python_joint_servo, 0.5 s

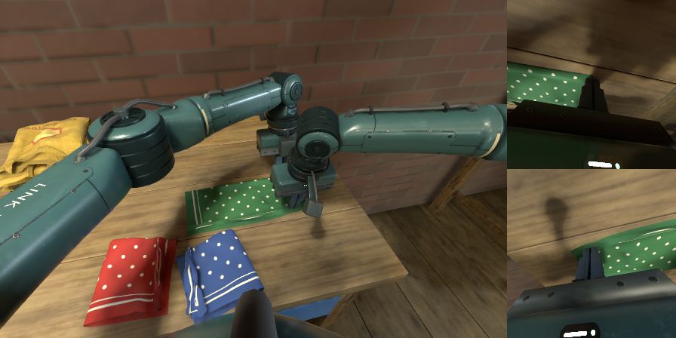R joints 94 33 -100 112 80 -78 68, 438 -88 835, 19 3 -98, -21 98 -1, 2. L joints 87 -10 -90 39 97 -93 -119, 523 -69 835, -18 -4 -98, 21 -98 0, 2. Torso joints 292. Base. Head 0 42. Camera 112 0 1226, 74 0 -67, 0 -100 0
right.servo_j([1.641, 0.576, -1.742, 1.948, 1.398, -1.357, 1.185])
right.gripper.move(0.002)
left.servo_j([1.515, -0.181, -1.568, 0.676, 1.692, -1.625, -2.076])
left.gripper.move(0.002)
torso.move(0.292)
base.move(0.000, 0.000, 0.000)
head.move(0.001, 0.733)

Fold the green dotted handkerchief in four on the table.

right.servo_j([1.635, 0.564, -1.743, 1.939, 1.401, -1.358, 1.186])
right.gripper.move(0.000)
left.servo_j([1.507, -0.167, -1.568, 0.692, 1.692, -1.626, -2.073])
left.gripper.move(0.000)
head.move(0.001, 0.736)
